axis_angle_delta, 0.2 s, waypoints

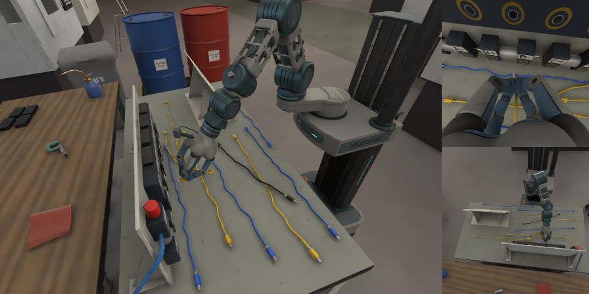R 695 146 113, 58 10 -81, -45 -79 -42, 0, tips 0 -6 157, 10 0 158, 0 13 160, -14 0 160. Base. Camera 693 653 632, -18 -74 -65, -96 28 -6

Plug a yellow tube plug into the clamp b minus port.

position: 1.9 -1.2 -1.2; rotation: -0.06 0.03 -1.00 7.2; thumb: 0.0 2.7 -1.9; index: -3.9 0.0 -3.2; middle: 0.0 -4.3 -3.4; ring: 4.4 0.0 -3.4
base: 0.0 0.0 0.0
